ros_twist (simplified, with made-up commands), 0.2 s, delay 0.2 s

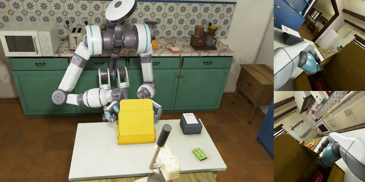R 636 -118 109, 92 26 -29, 27 -96 -1, 2, tips 23 41 153, 28 73 155, 9 55 81. L 668 110 112, 82 -50 -27, -52 -85 0, 0, tips 21 -48 154, 26 -66 154, 9 -56 78. Base. Camera 1706 -340 1034, -81 26 -53, 28 96 4

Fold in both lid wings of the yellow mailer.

right_twist: {linear: {x: -0.042, y: 0.004, z: 0.001}, angular: {x: 0.00, y: 0.00, z: 0.00}}
right_gripper: {position: 0.010}
right_thumb: {thumb_x: 0.000, thumb_y: -0.017, thumb_z: -0.001}
right_index: {index_x: -0.009, index_y: 0.025, index_z: 0.001}
right_middle: {middle_x: 0.000, middle_y: -0.003, middle_z: 0.011}
left_twist: {linear: {x: 0.000, y: 0.000, z: 0.000}, angular: {x: 0.00, y: 0.00, z: 0.00}}
left_gripper: {position: 0.000}
left_thumb: {thumb_x: 0.000, thumb_y: 0.000, thumb_z: 0.000}
left_index: {index_x: 0.000, index_y: 0.000, index_z: 0.000}
left_middle: {middle_x: 0.000, middle_y: 0.000, middle_z: 0.000}
cmd_vel: {linear: {x: 0.000, y: 0.000}, angular: {z: 0.00}}
